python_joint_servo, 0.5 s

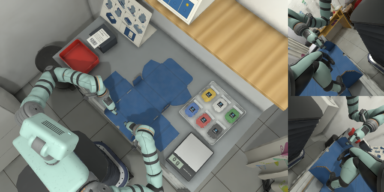R joints 42 34 -25 123 111 -116 15, 382 -83 68, 0 -6 -100, -1 100 -6, 25, tips 12 15 89, 13 67 91, 5 37 63. L joints 48 46 -36 124 107 -97 11, 378 85 68, 0 6 -100, -2 100 6, 24, tips 12 -15 89, 13 -67 91, 5 -37 62. Torso joints 207. Base. Camera 257 -369 1511, 20 25 -95, 73 -68 -3
right.servo_j([0.732, 0.602, -0.440, 2.146, 1.935, -2.025, 0.261])
right.gripper.move(0.025)
right.move_thumb(0.012, 0.015, 0.089)
right.move_index(0.013, 0.067, 0.091)
right.move_middle(0.005, 0.037, 0.063)
left.servo_j([0.839, 0.808, -0.623, 2.172, 1.874, -1.694, 0.199])
left.gripper.move(0.024)
left.move_thumb(0.012, -0.015, 0.089)
left.move_index(0.013, -0.067, 0.091)
left.move_middle(0.005, -0.037, 0.062)
torso.move(0.207)
base.move(0.000, 0.000, 0.000)

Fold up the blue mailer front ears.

right.servo_j([0.474, 0.378, -0.243, 2.091, 1.872, -1.849, -0.121])
right.gripper.move(0.029)
right.move_thumb(0.012, 0.011, 0.090)
right.move_index(0.013, 0.068, 0.091)
left.servo_j([0.547, 0.654, -0.441, 2.118, 1.822, -1.442, -0.202])
left.gripper.move(0.028)
left.move_thumb(0.012, -0.011, 0.090)
left.move_index(0.013, -0.068, 0.091)
